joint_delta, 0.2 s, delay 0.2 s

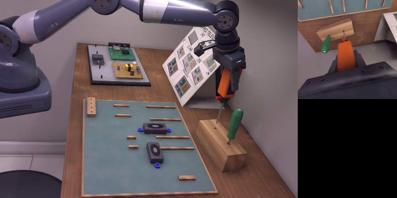R joints 44 64 20 12 78 -33, 609 -469 244, 36 -7 -93, 21 98 0, 42. Torso joints 523. Base. Camera -112 -1053 635, 51 71 -48, 85 -51 14

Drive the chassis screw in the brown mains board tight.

R457362664507475481490
